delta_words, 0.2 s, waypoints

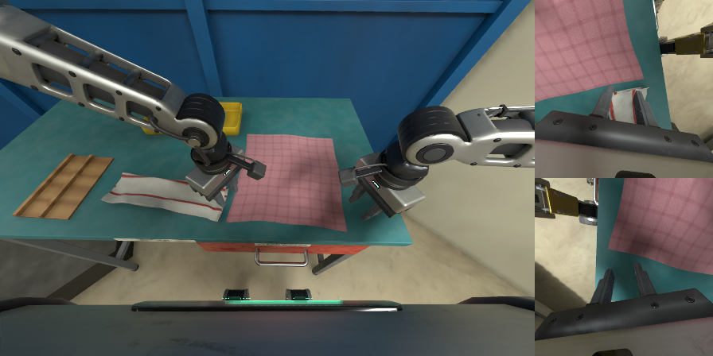R 216 372 181, 0 100 0, -37 0 93, 36. L -96 373 213, 0 100 0, -55 -1 -83, 36. Base. Head 0 55. Camera 1299, 0 82 57, 100 0 0

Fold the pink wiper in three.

R left 10 down 7 near 2 cw 9 L right 4 down 7 near 5 ccw 9
